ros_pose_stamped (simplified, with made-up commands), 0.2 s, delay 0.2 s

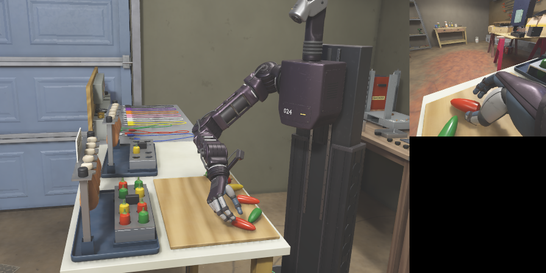R 517 101 45, -17 64 -75, 97 26 0, 35, tips 13 15 105, 20 63 106, 5 63 106, -8 33 56, -18 33 50. Base. Camera 1250 766 535, -65 -71 -27, -74 67 2
pose: {position: {x: 0.5172, y: 0.1008, z: 0.0448}, orientation: {x: -0.571, y: -0.740, z: -0.215, w: 0.282}}
gripper: {position: 0.0350}
thumb: {thumb_x: 0.0126, thumb_y: 0.0151, thumb_z: 0.1046}
index: {index_x: 0.0196, index_y: 0.0627, index_z: 0.1055}
middle: {middle_x: 0.0053, middle_y: 0.0628, middle_z: 0.1056}
ring: {ring_x: -0.0080, ring_y: 0.0334, ring_z: 0.0558}
little: {little_x: -0.0175, little_y: 0.0326, little_z: 0.0498}
base: {forward: 0.0000, left: 0.0000, turn_left: 0.000}

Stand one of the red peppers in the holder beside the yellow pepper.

pose: {position: {x: 0.5168, y: 0.1006, z: 0.0274}, orientation: {x: -0.571, y: -0.740, z: -0.215, w: 0.282}}
gripper: {position: 0.0238}
thumb: {thumb_x: 0.0126, thumb_y: 0.0201, thumb_z: 0.1046}
index: {index_x: 0.0196, index_y: 0.0567, index_z: 0.1055}
middle: {middle_x: 0.0053, middle_y: 0.0568, middle_z: 0.1056}
little: {little_x: -0.0182, little_y: 0.0326, little_z: 0.0492}
